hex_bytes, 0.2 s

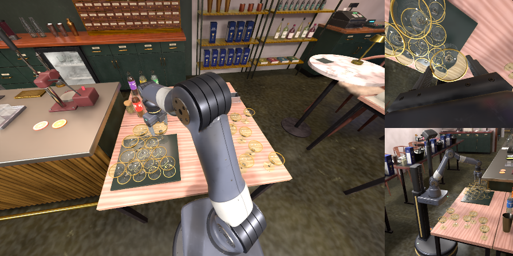R -171 516 465, 0 100 0, 58 0 81, 82. Base. Head -7 48. Camera 777, 0 74 67, 100 0 0

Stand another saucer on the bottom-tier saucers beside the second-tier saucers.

8D76237E68197FE79F465800800800800800
